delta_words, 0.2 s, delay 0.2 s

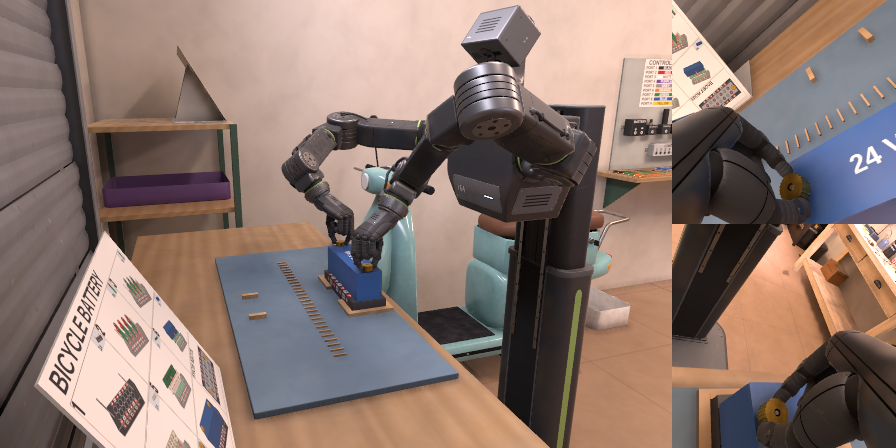R 8 346 1143, 0 100 0, 93 0 -37, 9, tips 12 24 105, 13 54 106, 6 37 62, -8 34 55, -18 33 50. L 64 346 971, 0 100 0, 86 0 50, 10, tips 12 -24 104, 13 -56 105, 6 -36 62, -8 -34 55, -18 -33 50. Base. Camera 461, 0 26 97, 100 1 0

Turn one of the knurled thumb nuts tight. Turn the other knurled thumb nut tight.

R left 1 down 2 cw 21 tipleft 1 close 9t501512496i502487495m500500496r500500498l501500498 L left 1 down 1 cw 22 close 1t500501500i500505500m500500500r500500499l500500500 B500500500
